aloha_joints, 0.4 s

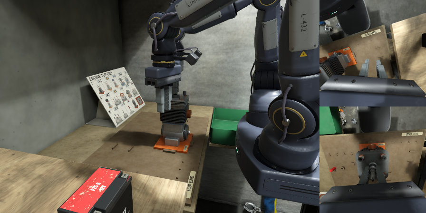R joints -71 44 -64 95 21 68 2, 428 -51 1045, 0 0 -100, -4 100 0, 20. L joints -36 15 -28 105 -15 65 -6, 406 189 1051, 0 0 -100, 37 93 0, 21. Torso joints 529. Base. Camera 242 742 1242, 29 -91 -31, -95 -30 -1
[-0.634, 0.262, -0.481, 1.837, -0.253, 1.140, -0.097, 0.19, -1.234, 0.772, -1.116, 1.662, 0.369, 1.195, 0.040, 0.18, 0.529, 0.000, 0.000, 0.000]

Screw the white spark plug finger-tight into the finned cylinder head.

[-0.634, 0.262, -0.481, 1.837, -0.253, 1.138, -0.098, 0.19, -1.309, 0.940, -1.337, 1.659, 0.580, 1.279, 0.818, 0.09, 0.529, 0.000, 0.000, 0.000]
